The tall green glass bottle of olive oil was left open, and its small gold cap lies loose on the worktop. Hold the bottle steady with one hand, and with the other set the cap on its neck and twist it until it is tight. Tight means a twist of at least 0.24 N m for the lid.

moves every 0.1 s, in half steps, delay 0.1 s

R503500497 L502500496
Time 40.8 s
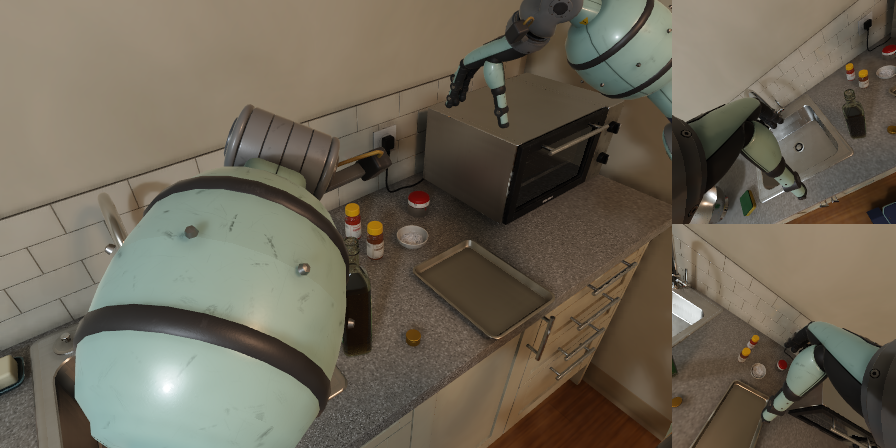C537 R558580432499600501447499585096t515488623i521606624m504606625r487607622e636581393 L476586343499600501554501416096t515512623i521394624m504394625r487393622e481560239

hold
L497498501504498500500
L489498506508494501500
L480496511513492501500
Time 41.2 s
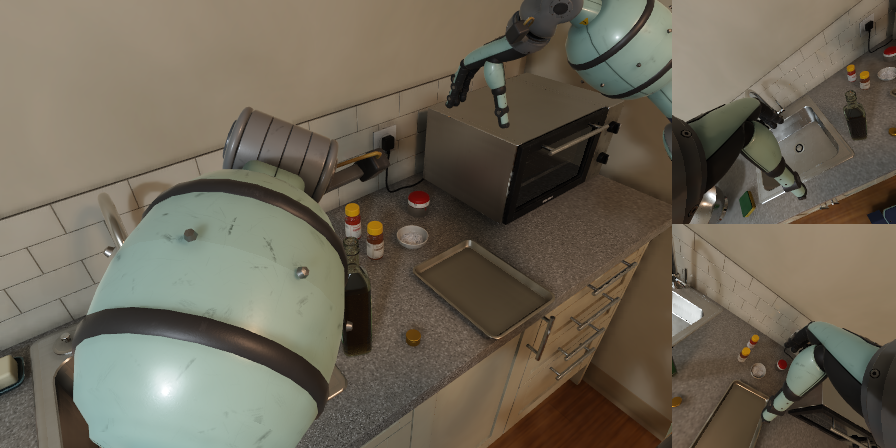C537 R558580432500600500447499585096t515488623i521606624m504606625r487607622e636581393 L475586344499600503555503416096t515512623i521394624m504394625r487393622e481560239

L473494517518490499500
L466494522524488500500
L458492526529486499500
L451490527533486499500e491504516
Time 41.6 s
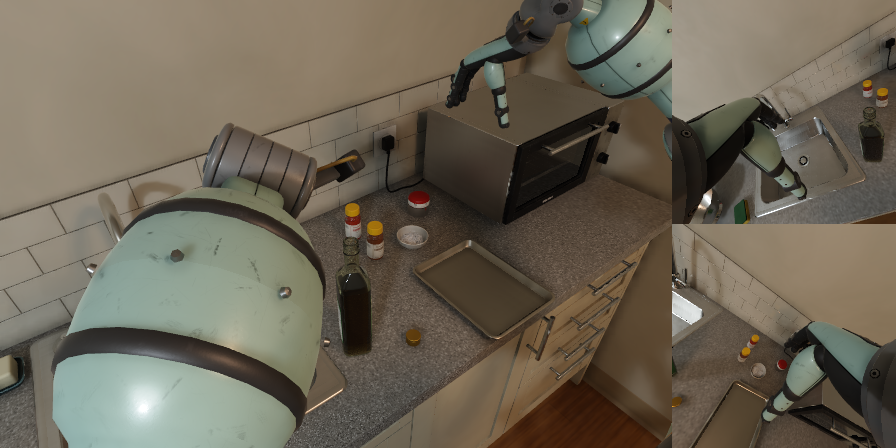C537 R558580432500600500447499585096t515488623i521606624m504606625r487607622e636581393 L467584350499598520563516424096t515512623i521394624m504394625r487393622e479562238

L449488528535486500500
L449484528539486500500
L447482527542488499500e483512514
L448484523543494497500e485510513
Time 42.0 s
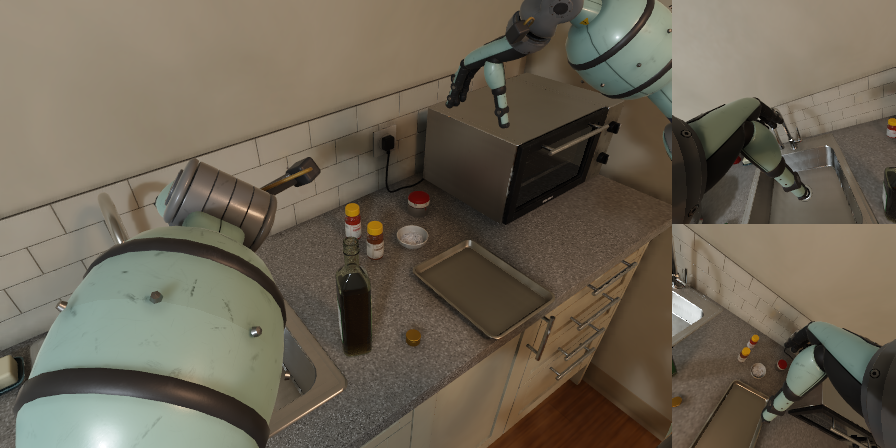C537 R558580432499600500447499585096t515488623i521606624m504606625r487607622e636581393 L457582357497590543569533436096t515512623i521394624m504394625r487393622e478564236

L454484521544498495500e484512513
L461486516543502492500e482514512
L471490511541508492500e484514513
L480496506539512491500e482514512
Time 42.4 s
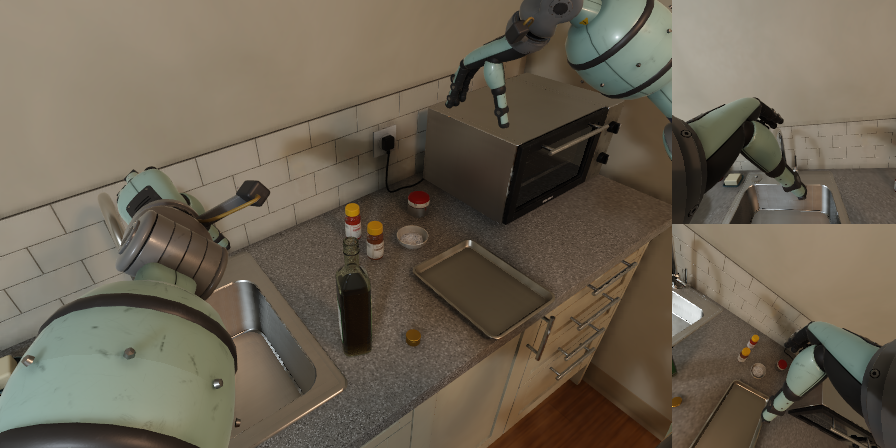C537 R558580432500600500447499585096t515488623i521606624m504606625r487607622e636581393 L446578364502570572571549450096t515512623i521394624m504394625r487393622e475569232

L491502500535518489500e481516514
L502510494531524485500e482516512
L512520488525528483500e483516514
L521528483519532482500e483516514
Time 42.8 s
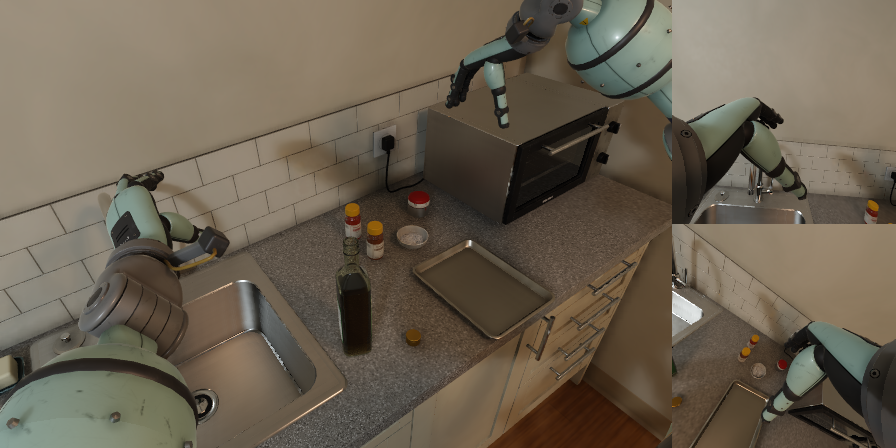C537 R558580432500600500447499585096t515488623i521606624m504606625r487607622e636581393 L446579365519553583569553451096t515512623i521394624m504394625r487393622e472572230

L530536476513536480500e482516516
L538546468508538477500e480518515
L540550463501538477500e480518515
L542552457495538476500e481516518
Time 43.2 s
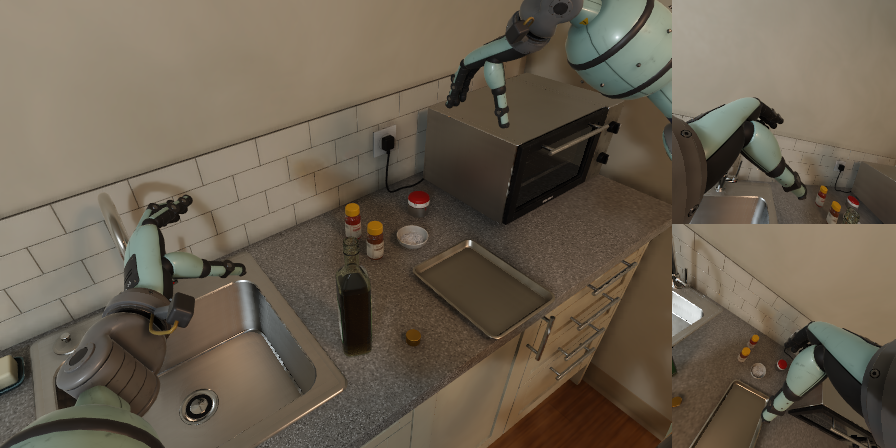C537 R558580432500600500447499585096t515488623i521606624m504606625r487607622e636581393 L454588360548540578562548437096t515512623i521394624m504394625r487393622e470577226

L544556454491538476500e481516518
L543554451488536477500e481514518
L539552449485532478500e483512519
L537550451485530480500e484510521
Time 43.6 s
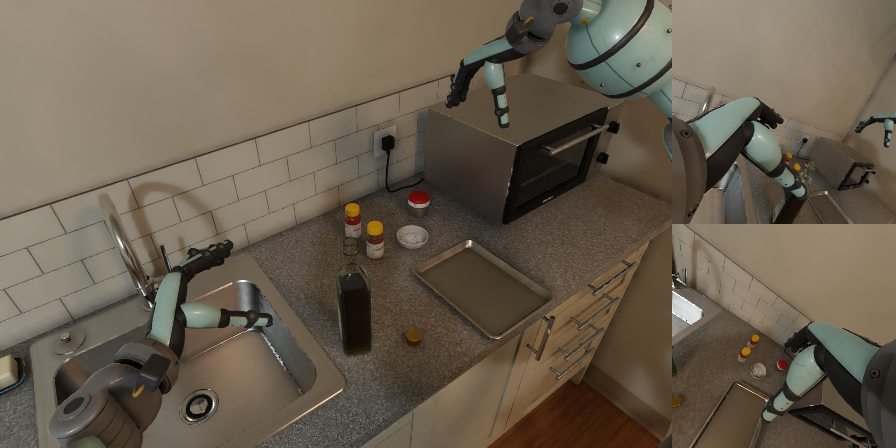C537 R558580432500600500447499585096t515488623i521606624m504606625r487607622e636581393 L465602348576534556547530417096t515512623i521394624m504394625r487393622e468582223

L534546452485528480500e483510523
L530538456484524482500e486506522
L524532460486520487500e486506522
L520526465489516491500e486506522
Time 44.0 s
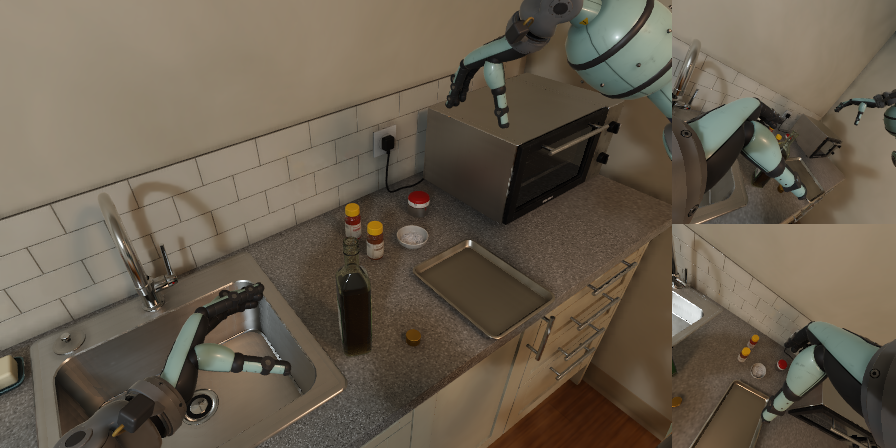C537 R558580432500600500447499585096t515488623i521606624m504606625r487607622e636581393 L471610340588529539535516408096t515512623i521394624m504394625r487393622e468584222

L516516472490510493500e488502523
L511508481493506495500
L505502489
hold
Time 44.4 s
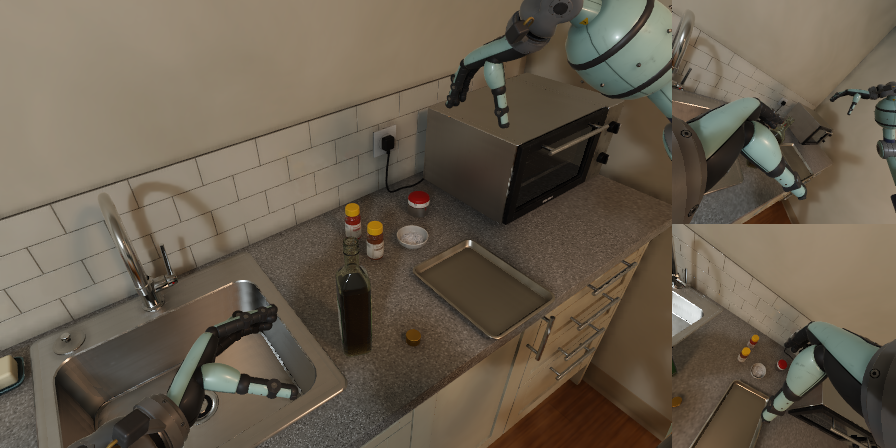C537 R558580432500600500447499585096t515488623i521606624m504606625r487607622e636581393 L474614335592526531529508405096t515512623i521394624m504394625r487393622e467586221

L502498494
hold
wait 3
L504496491
hold
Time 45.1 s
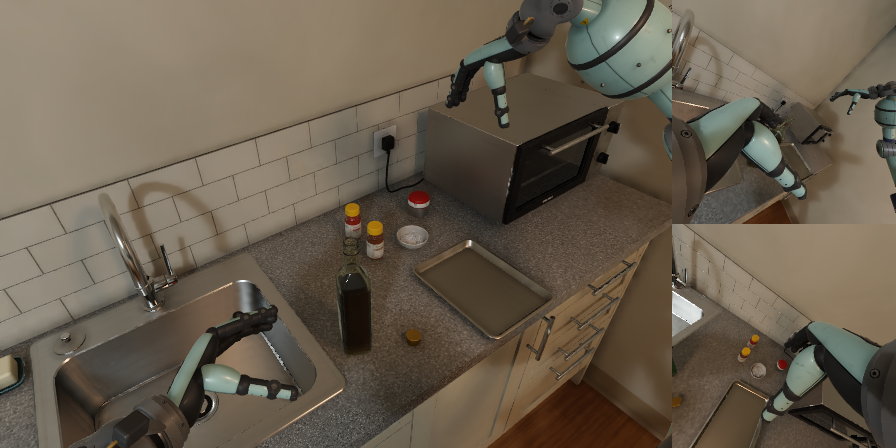C537 R558580432500600500447499585096t515488623i521606624m504606625r487607622e636581393 L474614335592526531529509405096t515512623i521394624m504394625r487393622e467586221

hold
L503498493
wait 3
Ri501500500m501500500r500484501
Ri502500500r500456492
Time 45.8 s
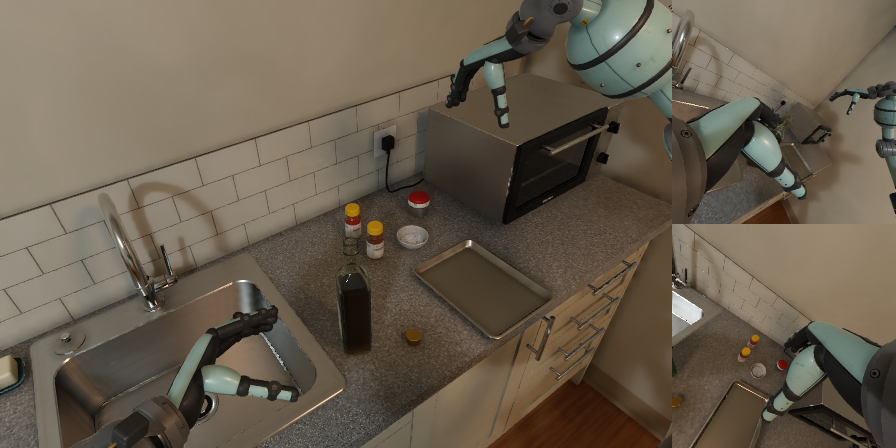C537 R558580432500600500447499585096t515488623i521606624m504606625r487607622e636581393 L474614335592526531529509405096t515512623i521394624m504394625r487393622e468585221

Rm502500500r502437465
Rr503450448
Ri501500500r503476456
Rr501496478
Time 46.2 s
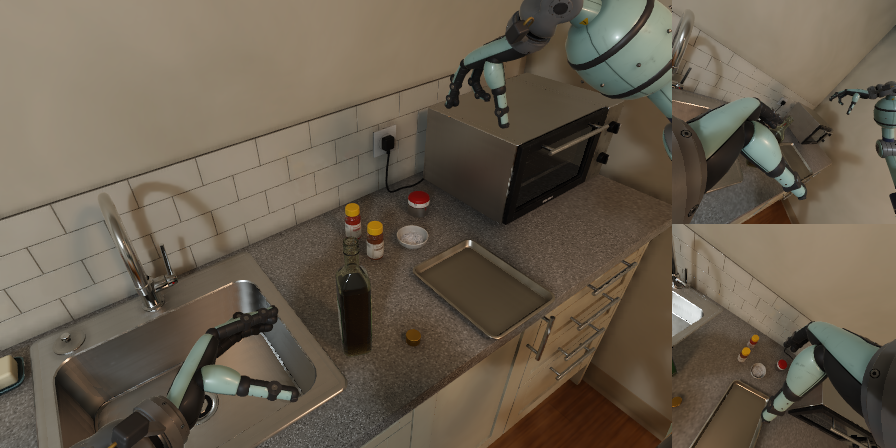C537 R558580432500600500447499585096t515488623i523606624m506606625r490540582e636581393 L474614335592526531529509405096t515512623i521394624m504394625r487393622e468585221

Rr500499493
Rr500501496
Le483510523
Rr500501498 L503498493e479522517
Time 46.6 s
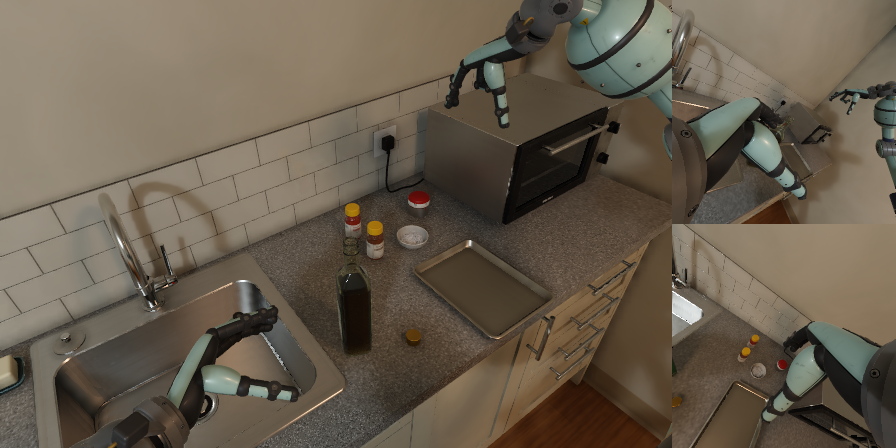C537 R558580432500600500447499585096t515488623i524605624m506606625r490539568e636581393 L474614335592526531529509405096t515512623i521394624m504394625r487393622e468585221

Ri500498501 Le478528515
R496510489500498500500t500504501i500493501m500496500 L507506483499502502500
R491526481500496500500t500507501i500490501m500493500 L515520471
R486546472500492500500t500510501i500489500m500490500 L524542456
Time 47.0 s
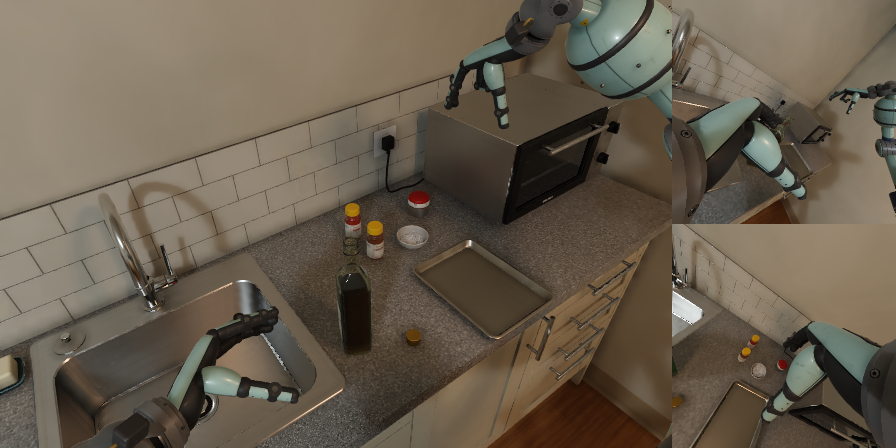C537 R557581431500600501446499584096t515488623i524603625m506606625r490540566e637582393 L474615334592527530529508405096t515512623i521394624m504394625r487393622e466590219

R479564463500490500500t500510501i500490500m500489500 L527562444501502498500
R473576456500488500500t500511500i500490500m500489500 L527574442499506497500
R472578455499486502500t500511500i500495500m500489500 L523582447497508497500
R473580458499486502500t500510500i500496500m500494500 L516588468495510496500
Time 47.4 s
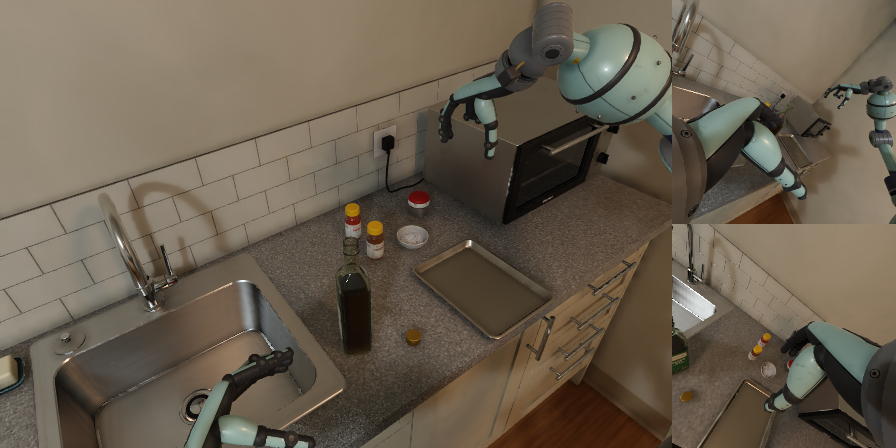C537 R553594425500600501440499580076t515501625i524589626m506593625r490540566e639588396 L479627325592525528527508404096t515512623i521394624m504394625r487393622e468594212

R475580461498486499500t500504500i500496500m500495500 L507590494495512496500
R478566466498488499500t499500500i500499500m500499500 L502572512497512497500e450624531
R484546478500492500500t500508500i500496500m500495500r500500498 L495540515499508497500e465644515
R491532481500494500500t500501500i500499500m500498500r500500499e486520507 L491518516500504500500e477654512
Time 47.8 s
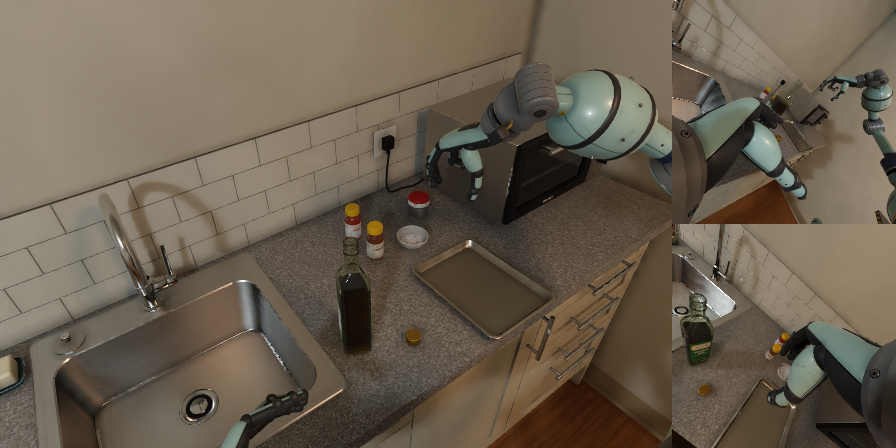C537 R547611417500600500433499574061t515509625i523584626m506586625r490540566e640596399 L480646323595523520520505402096t515512623i521394624m504394625r487393622e462607215

R495526482500494500500t500504500i500498500m500497500 L494512519500502500500e482644521
R495522482499494502500t500498500m501500500r500500501 L497512523498502499500e487626536
R494532484 L500516535e483614554
R489530486500494500500 L498510540501504498500e480572561
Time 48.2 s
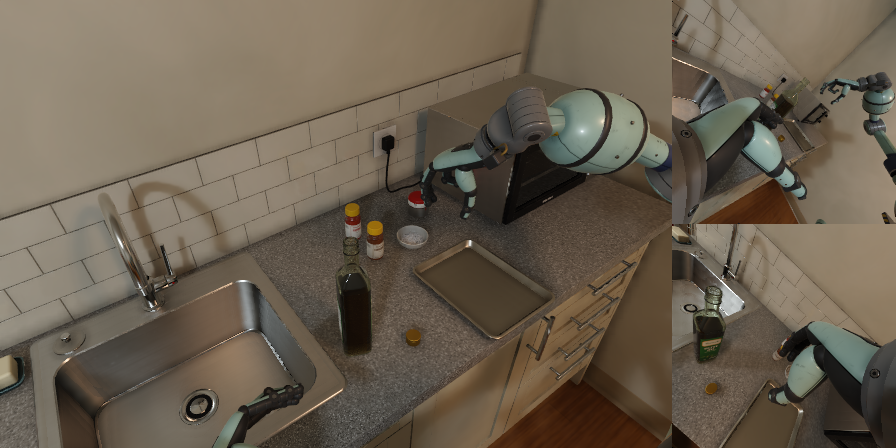C537 R545618413500600501429499571056t515512625i523582626m506583625r490540565e640599400 L477650329596522518518503402096t515512623i521394624m504394625r487393622e460629217

R489534486500494500500 L495508537e480544561
R492532483500494500500i500501500 L494502534500502500500e480530561
R495528482500494500500 L495502533498502499500e481526564
R492536479500492500500 L496504540498502499500e481522570
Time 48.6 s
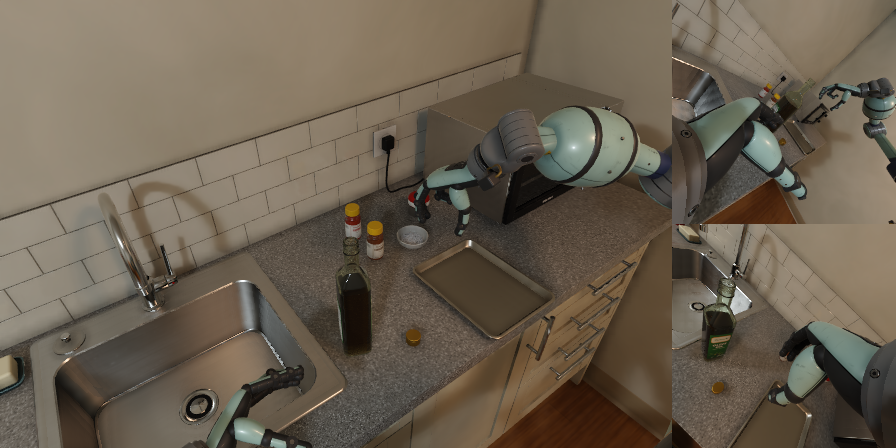C537 R542626411500600501426499567057t515511625i523583626m507583625r490540566e640603401 L476652339597520515515502401096t515512623i521394624m504394625r487393622e456637228

R484554476500488500500 L495504561499504497500e478518591
R479570473500486500500 L493502582499506497500e478520615
R477582473498484499500 L496500594e482514627
R478586471498482499500 L499498598499504497500e489506630
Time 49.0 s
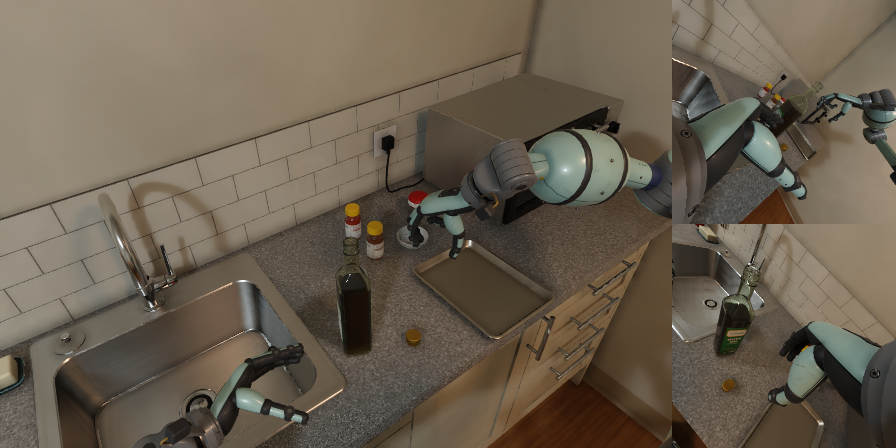C537 R538637406500600501421499562057t515511625i523583626m507583625r490540566e639608402 L475653352598519511511501401096t515512623i521394624m504394625r487393622e453639241

R480586472500480500500 L506496596499504497500e497502632
R481586472499480502500 L511494594500504500500e507506634
R480584476499480502500 L516492594500502500500e516504629
R482586481500480500500 L519494591e523502623
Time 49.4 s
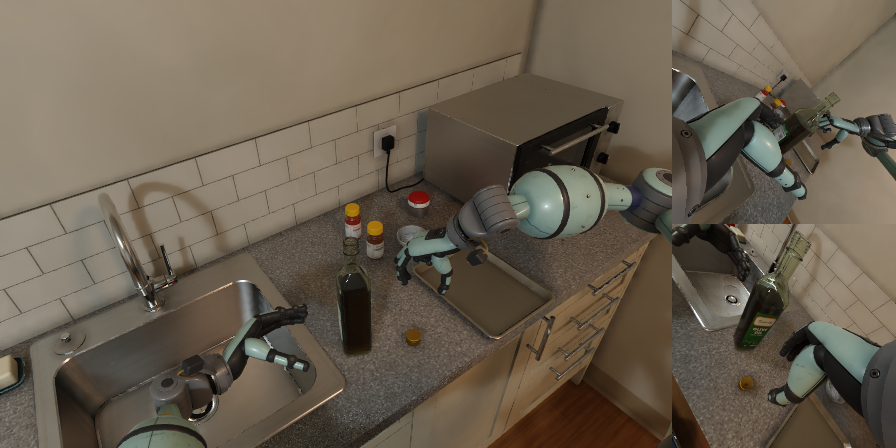C537 R533656401500600500413500550057t515511625i524583626m507583625r490540566e636617404 L475653374598517507508500400096t515512623i521394624m504394625r487393622e452638265

R486578487500484500500 L521494581e527502608
R490562489500490500500 L522492564
R493546491 L518494545
R496532494 L514494528
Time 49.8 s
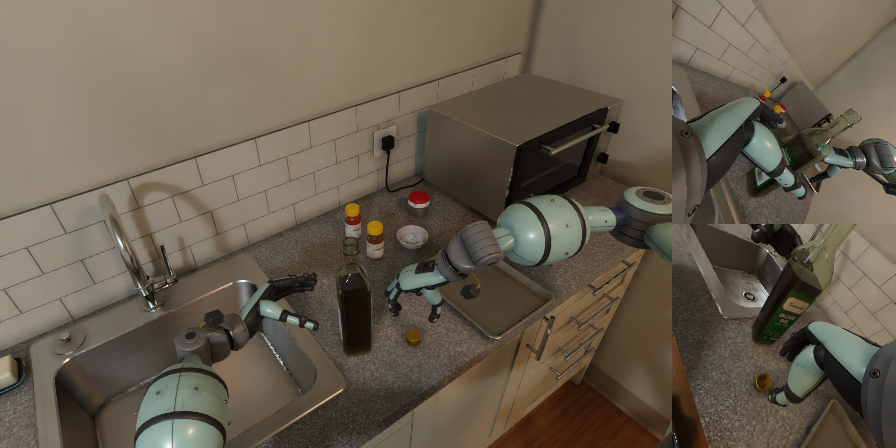C537 R529673398500600500408500539057t515511625i523583626m507583625r490540566e634626404 L479652392598517507507500400096t515512623i521394624m504394625r487393622e455638283

R499516497 L510498513
hold
L502498496
hold
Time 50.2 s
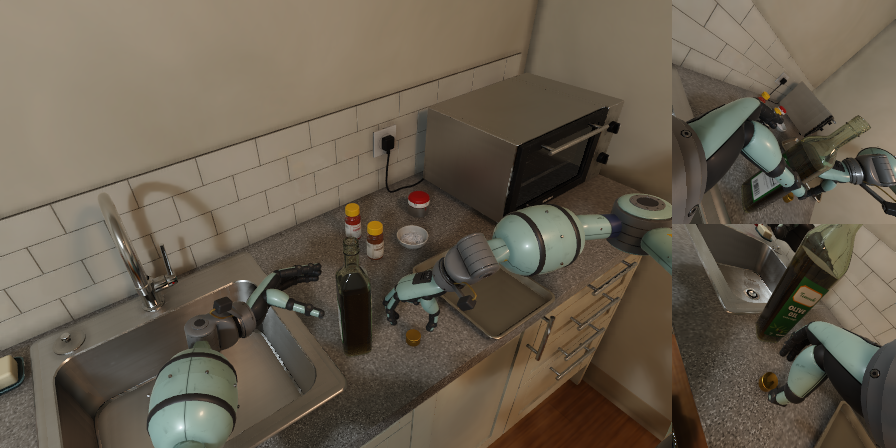C537 R529678398500600500408500539057t515511625i523583626m507583625r490540566e633629404 L481652397598517507507500400096t515512623i521394624m504394625r487393622e457638288

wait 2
R502496494
hold
R502496494
hold
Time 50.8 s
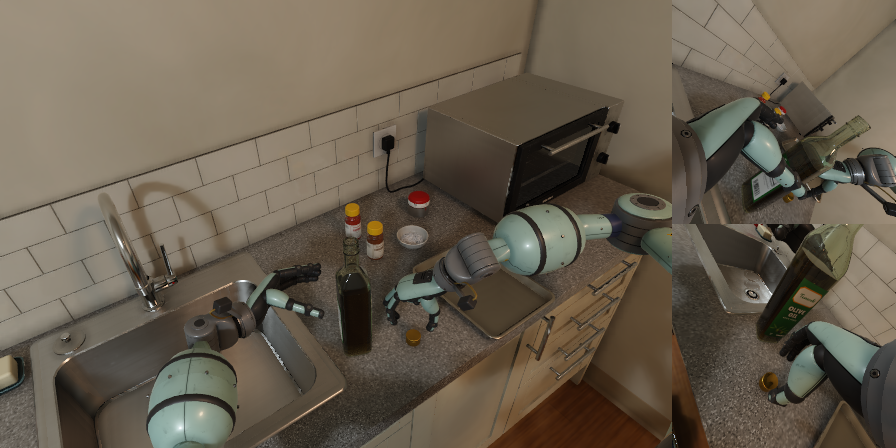C537 R529678398500600500408500539057t515511625i523583626m507583625r490540566e634629404 L481652397598517507508500400096t515512623i521394624m504394625r487393622e457638287

hold
hold
R503506497t500503500i500497500m499497500 L514502493t500497501i500503501m500503500r500503500
R506514496t500505500i500495500m499495500 L526506491t500494501i500506501m500507500r500507500
R506522496 L540508493t500491501i500509501m500510500r500510500
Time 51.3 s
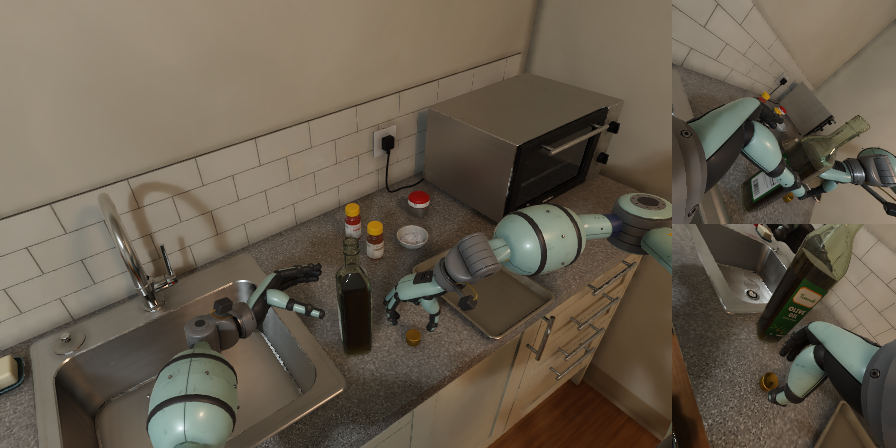C537 R529678398500600500408500539057t515511625i523583626m507583625r490540566e634629404 L482652396598517507508500400096t515512623i521395624m504394625r487394622e457638287

R506526496t500504500i500495500m500495500 L551508498t500489500i500510500m500511500r500511500
R505528498t500504500i500498500m500498500 L550508500t500495500i500504500m500505500r500505500e509500519
R503526497t501512498i500494499m500494498r500500498 L544506499t500495500i500504500m500505500r500505500e508492527
R502520496t500501500i500499500m500499500r499500500 L537502501t500493501i500504501r500502500e509494524
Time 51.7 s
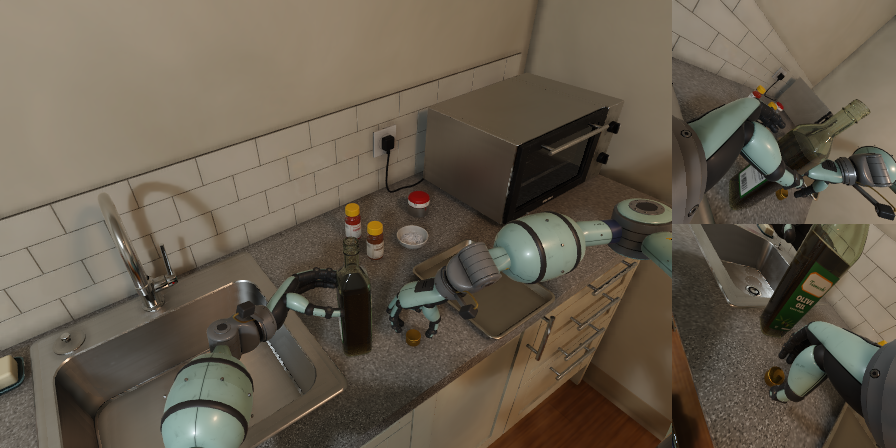C537 R530684398500600500408500539045t515517625i523577626m506577625r490540566e635633404 L492654396598517507508500400080t515500624i521406625m504406625r488406622e456637285

R502516496r500500501 L531502498t500498500i500501500m500501500r500501500e510500528
R502512496r500500501 L523502497t500497500i500501500m500501500r500501500e510500528
R502508496 L516502498t500502499e510502526
L510500498
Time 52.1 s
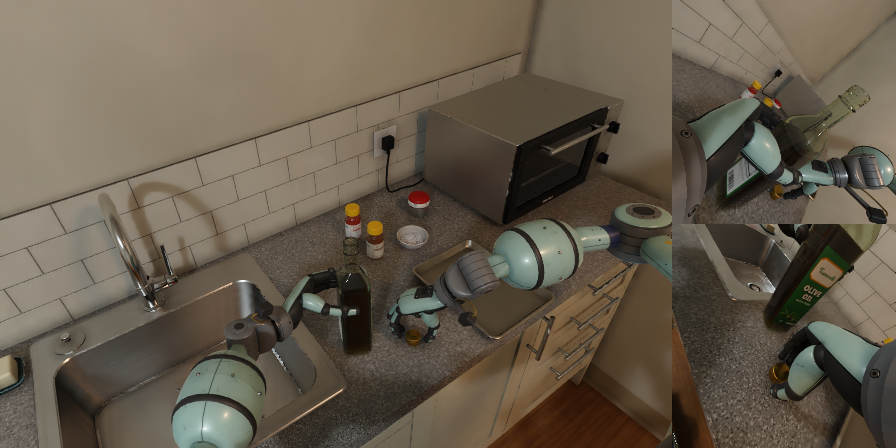C537 R530688398500600500408500539042t515518625i523576626m506575625r490540566e635634403 L497655397598517507508500400074t515497625i521408626m504408625r488407622e456636285

R501500498 Lt500502500
hold
hold
R501500498t500503500i500498500m500498500 Lt500497500m500502500r500502500
Rt500506500i500495500m500495500 Lt500495500i500504500m500505500r500505500e509498524
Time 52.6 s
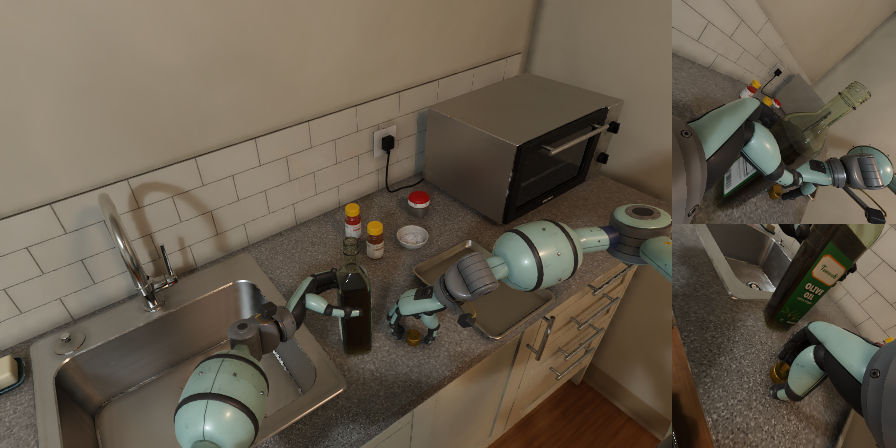C537 R530688398500600500408500539043t515518625i523576626m506576625r490540566e634634403 L498655397598517507508500400075t515498624i521408626m504408625r488408622e456636286

R501500498t500506500i500495500 L503498497t500495500m500505500r500505500
Rt500506500i500495500m500495500 L503496497t500495500i500504500m500505500r500505500
Rt500505500i500494500m500495500 Lt500495500i500504500m500505500r500505500e509494524
Rt500505500i500494500m500495500 Lt500495500i500504500m500505500r500505500
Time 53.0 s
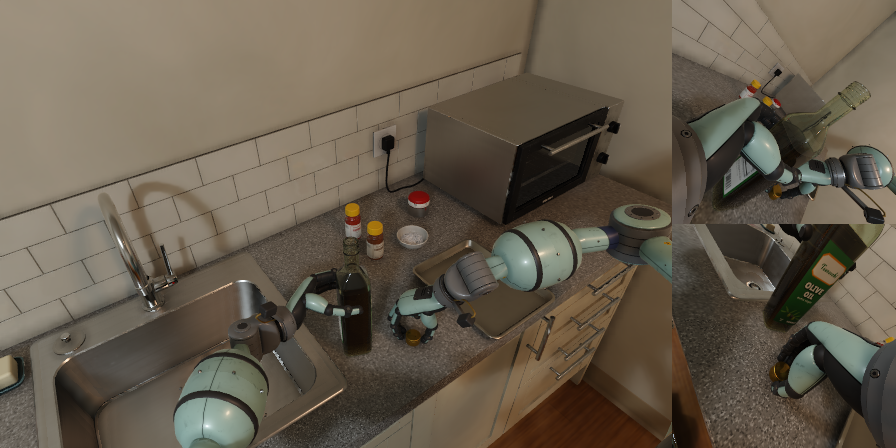C537 R530689398500600500408500539032t515524625i523571626m506571625r490540566e634634403 L498655397598517507508500400066t515493624i521412626m504413625r488413622e456635286

Rt500502500i500497500m500495500 Lt500495500i500504500m500505500r500505500
Rm500499499 Lt500501500i500504500m500501500r500505500e510500526
Rt501510498i500496499m500497499r500500499 Li500504500r499500500
Rt501517495i499492497m500495497r500500497 Li500504500m500499500r500499500
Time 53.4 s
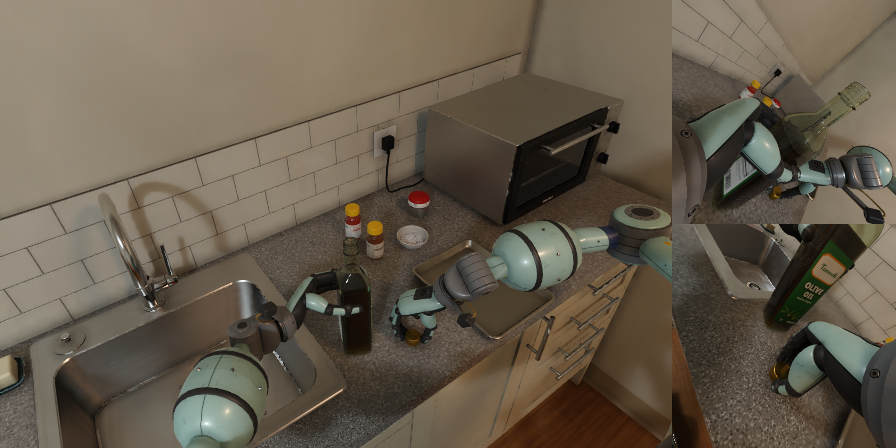C537 R530688398500600500408500539028t515524625i524568626m506567626r490540566e634634403 L498655397598517508508500400060t515491624i521416626m504417625r488418622e456632286

Rt502521494i499490497m500492497 Lt500494500i500501500m500501500r500501500
Rm500491497r500500497 Lt501486499i500504499m500504499
Ri498489497r500500497 Lt501479498i500508499m500506499r500503500
Lt501480498i500510499
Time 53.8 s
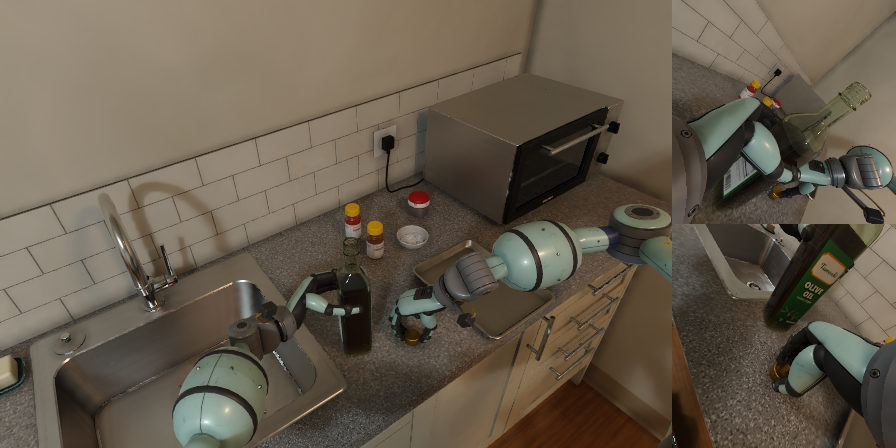C537 R530689398500600500408500539025t515527624i524567625m506567625r490540563e634634403 L498655397598517507508500400059t515491624i521418626m504417625r487418622e456632286

Rr500500497 Lt501479498i500511499m500507499r500503500
R501496498
R501478498r500501497
R502454496
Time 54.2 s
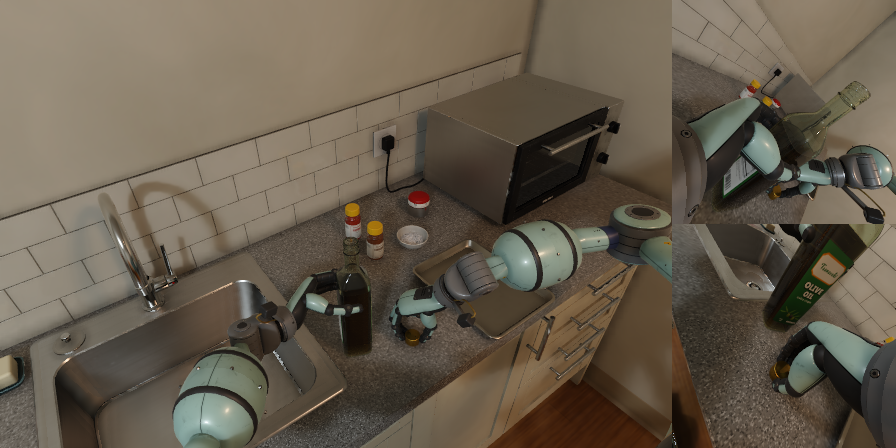C537 R530688398500600500408500539025t515527624i524567625m506567625r490540560e634633403 L499655397598517507508500400057t516490624i521418625m504418625r487418622e456632286

R502424496
R499404497r500501498
R499396497500498500500
R497396497500496500500
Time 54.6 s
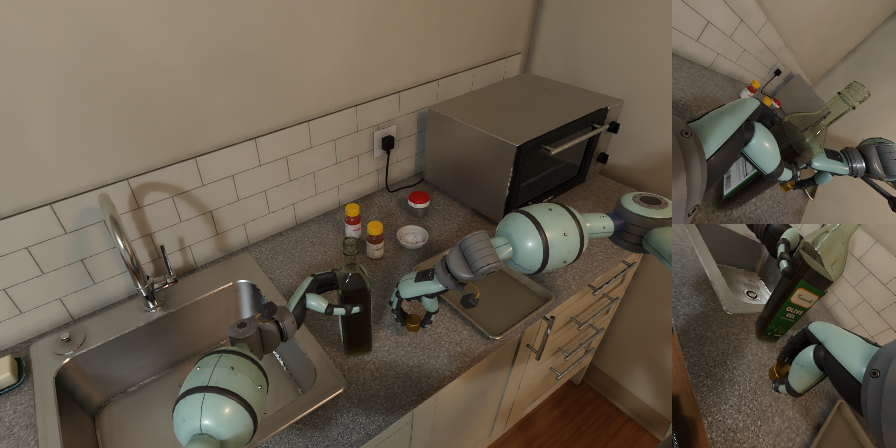C537 R529671398500600500408500539025t515527624i524567625m506567625r490542557e634624404 L498655397598517507508500400057t516490624i521418625m504418625r487418622e456632286

R494396498500496500500r500501499
R490396498
R486396496500496500500
R484398497
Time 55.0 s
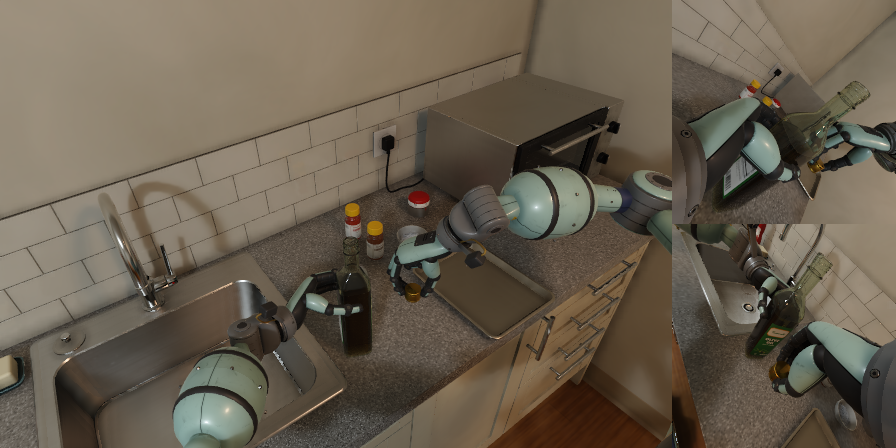C537 R528651398500600500407500537025t515527624i524567625m506567625r490543556e632616404 L499655397598517507508500400057t516490624i521418625m504418625r487418622e456632286

R477400497500496500500
R471402496500496500500
R463404495500496500500
R452410495500494500500
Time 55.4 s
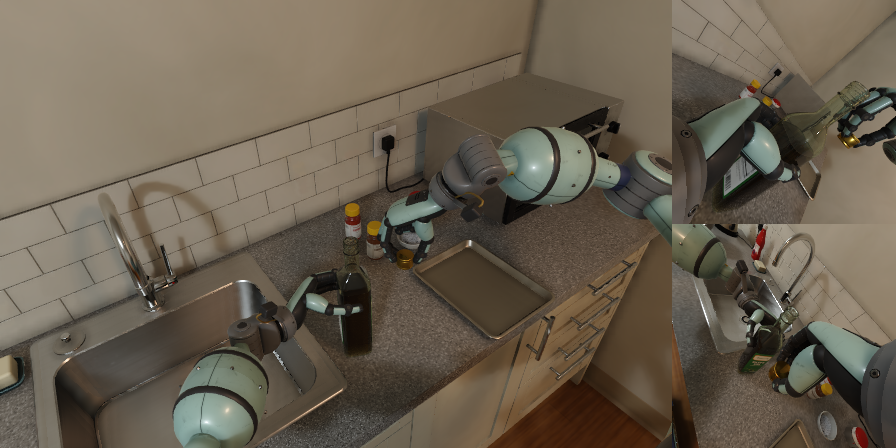C537 R523629398500600500406500534025t515527624i524567625m506567625r490543556e625605401 L499655397598517507508500400057t516490624i521418625m504418625r487418622e456632286

R439420495500494500500
R428434495502494501500
R429458493502494501500
R437482494502494501500
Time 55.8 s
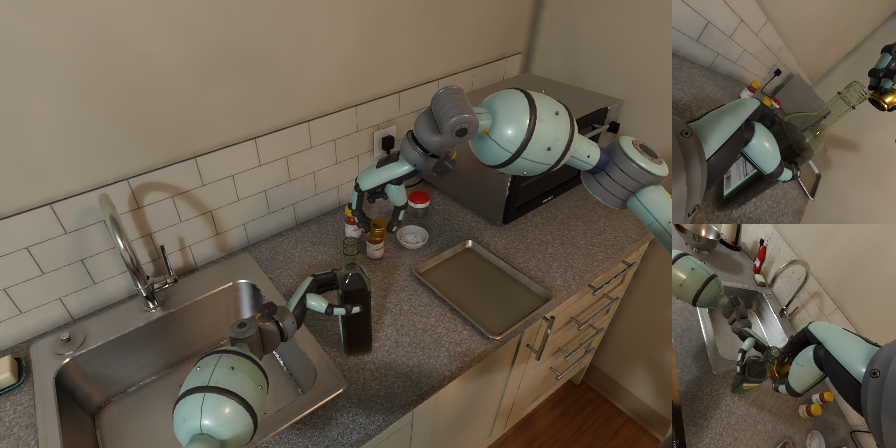C537 R508611397500600500404500529025t515527624i524567625m506567625r490543556e605594394 L498655397598517507508500400057t516490624i521418625m504418625r487418622e456632286

R454498495502494501500 Lt499480497r501503499
R471508496
R486510496499498502500
hold
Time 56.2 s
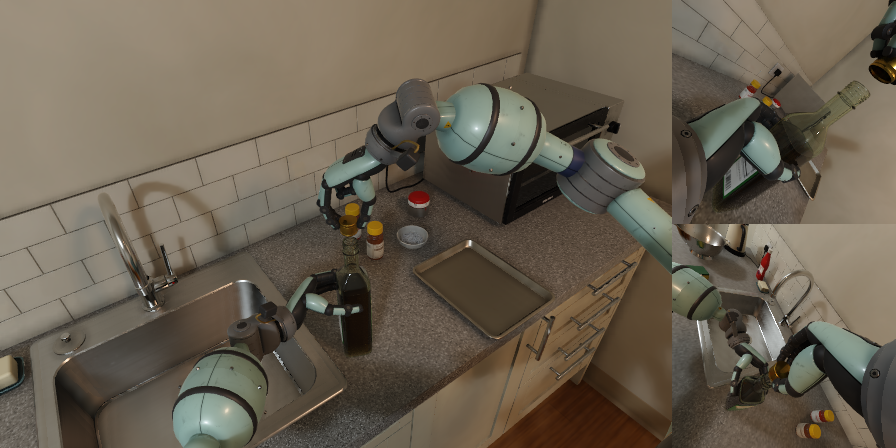C537 R499610397501600500403501525025t515527624i524567625m506567625r490543556e598594391 L498655397598517507508500400057t515490624i521418625m504418625r488418621e456632286

hold
R503498497
hold
hold
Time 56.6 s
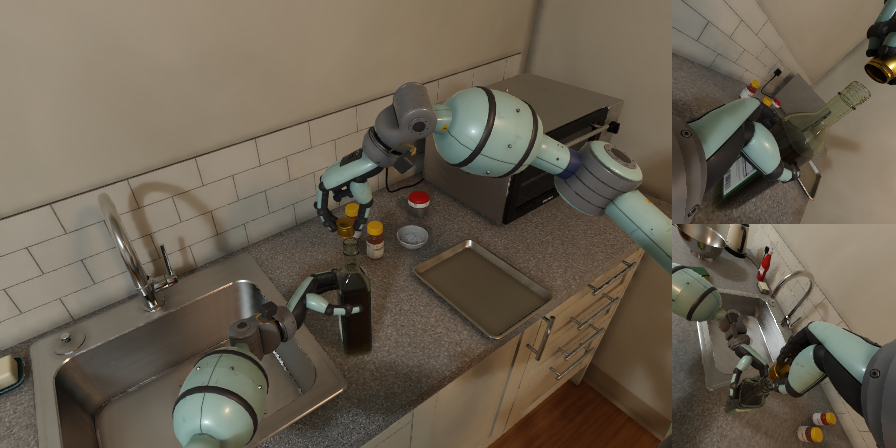C537 R498611397500600500403500525025t515527624i524567625m506567625r490543556e598594391 L499655397598517507508500400057t515490624i521418625m504418625r488418621e456632286

hold
hold
R503500497 L501498498
hold
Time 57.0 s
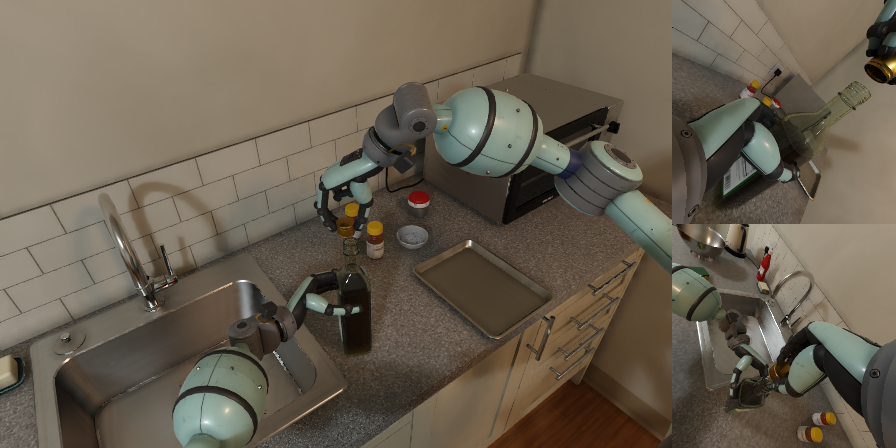C537 R498611397500600500403500525025t515527624i524567625m506567625r490543556e598594391 L498655397598517507508500400057t515490624i521418625m504418625r488418621e456632286

hold
hold
R509508495
R513516495
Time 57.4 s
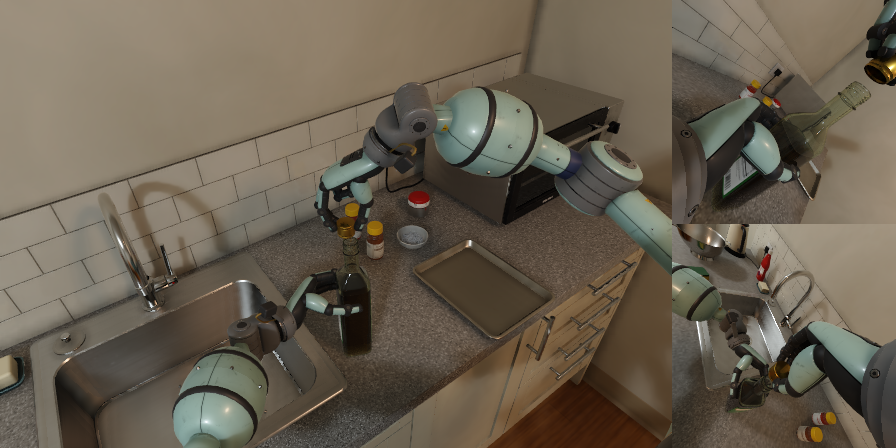C537 R498611397500600500403500525025t515527624i524567625m506567625r490543556e598594391 L498655397598517507508500400057t515490624i521418625m504418625r488418621e456632286

R511516496
R506510496
Lt501480498i499511499r500503500
hold
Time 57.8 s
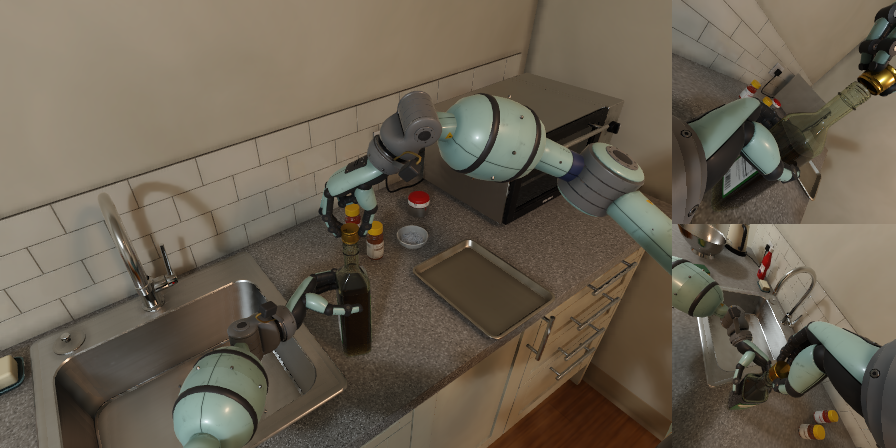C537 R500614397500600500403500525025t515527624i524567625m506567625r490543556e600596393 L498655397598517507508500400057t515490624i521418625m504418625r488418621e456632286

hold
hold
R502500496
R502502496
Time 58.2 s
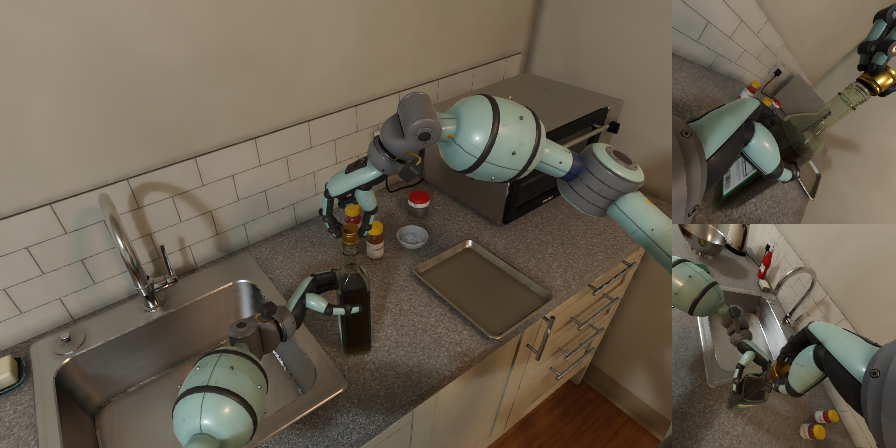C537 R500614397500600500403500525025t515527624i524567625m506567625r490543556e601596393 L498655397598517507508500400057t515490624i521418625m504418625r488418621e456632286

R502504496
R502504496
R503504497
R503504497
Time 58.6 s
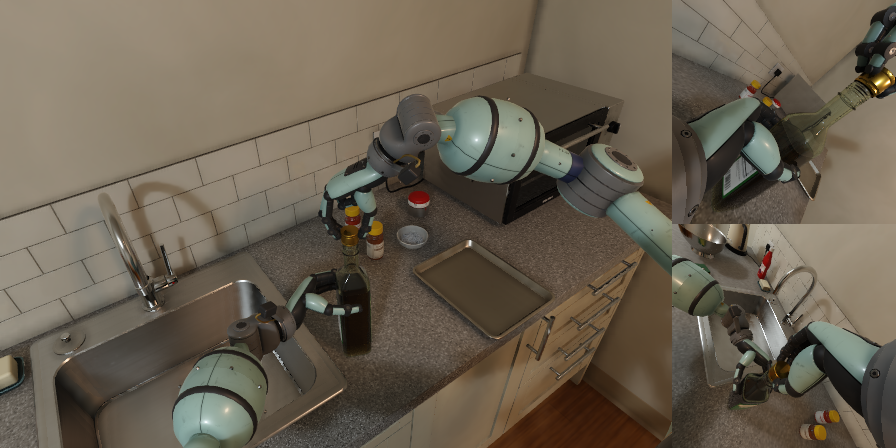C537 R499615397500600500403500525025t515527624i524567625m506567625r490543556e600597393 L498655397598517507508500400057t515490624i521419625m504418625r488418621e456632286

R503504497
R502504496
R502504496
R502506496
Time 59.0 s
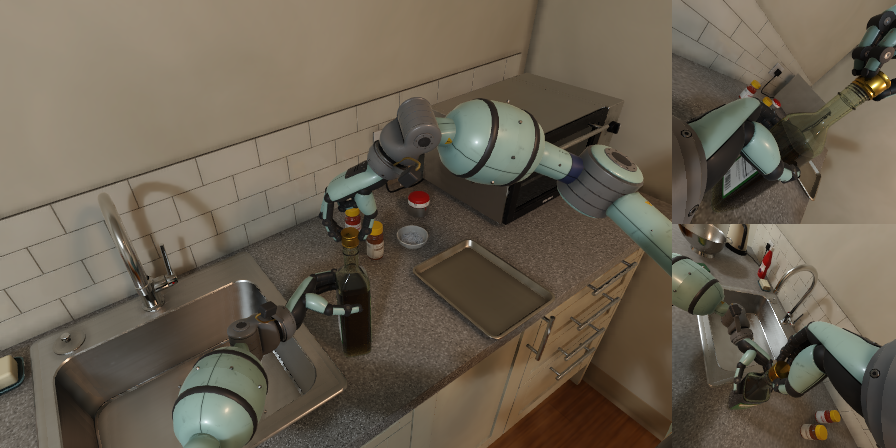C537 R500616397500600500403500525025t515527624i524567625m506567625r490543556e601597393 L498655397598517507508500400057t515490624i521419625m504418625r488418621e456632286

R503508497
R503508497
R503508497
R502508496
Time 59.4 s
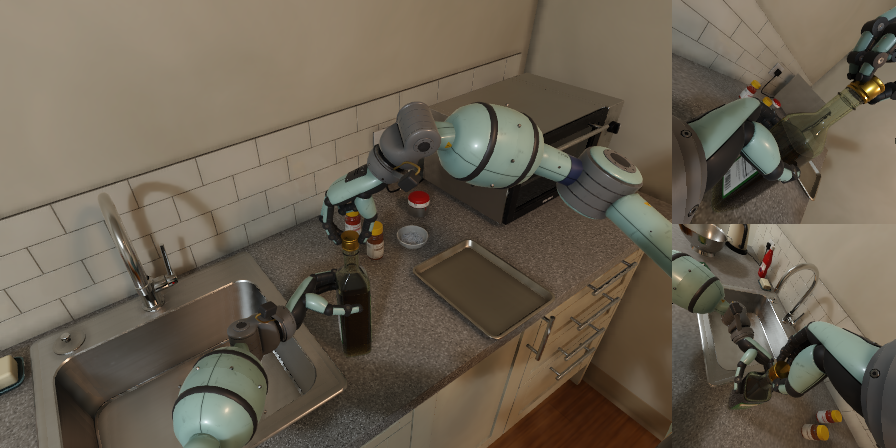C537 R500618397500600500403500525025t515527624i524567625m506567625r490543556e601598394 L498655397598517507508500400057t515490624i521419625m504418625r488418621e456632286

R502508496
hold
R503500497
hold
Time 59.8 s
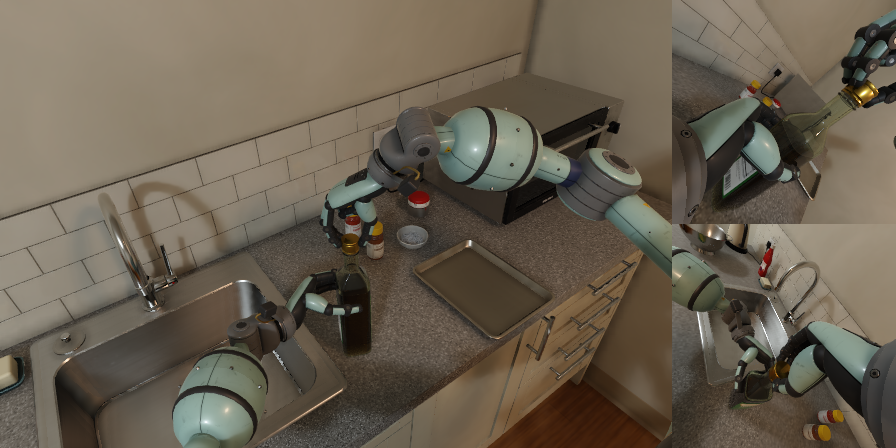C537 R500620397500600500403500525025t515527624i524567625m506567625r490543556e601599394 L498655397598517507508500400057t515490624i521419625m504418625r488418621e456632286

R502500496
R502500496500502500500t502523493i499488497m500489496
R502500496500518500500t503531488i498483495m499485494
R504500495500538500500t503532488
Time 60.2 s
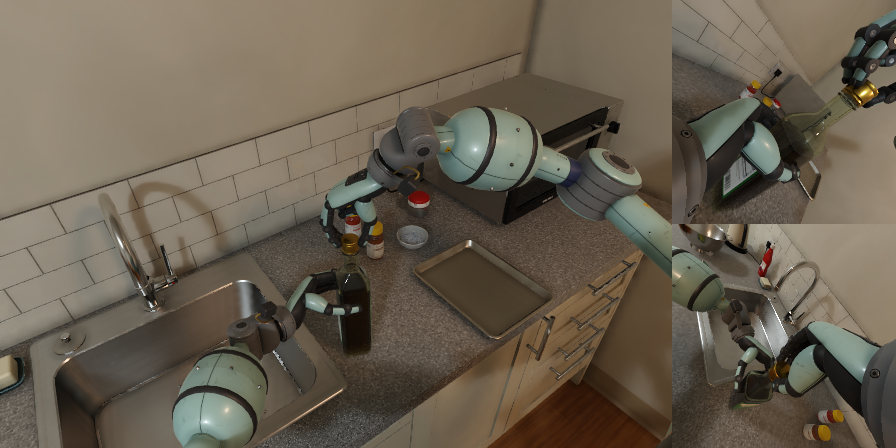C537 R499620397500600500403500526025t515527624i524567625m506567625r490543556e601599394 L498655397598517508508500400057t515490624i521419625m504418625r488418621e456632286

R502502494501562498500t504533487i497483495m499484494
R502502496501580498500
R502502496503588499500
R501502498503590499500
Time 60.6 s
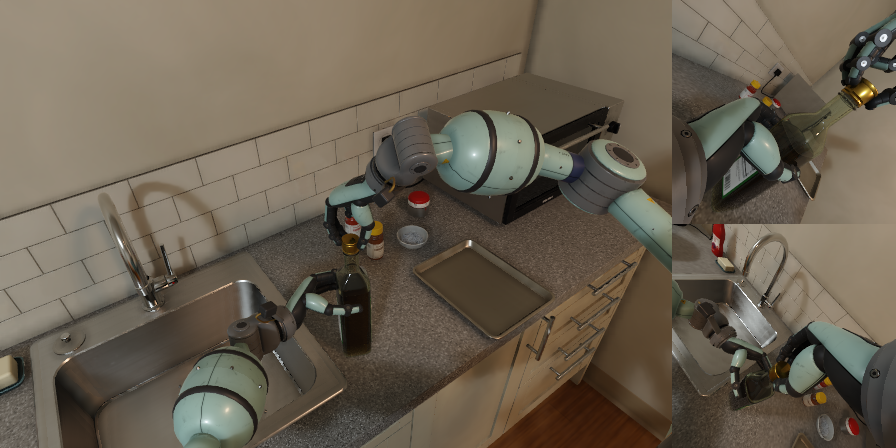C537 R500620397500600499423500564024t514528624i524566625m505566625r490543556e599593391 L498655397598517507507500400057t515490624i521419625m504418625r488418621e456632286

R501502498500590500500
R503502499500588500500
R503502497501588498500
R502502494501588498500
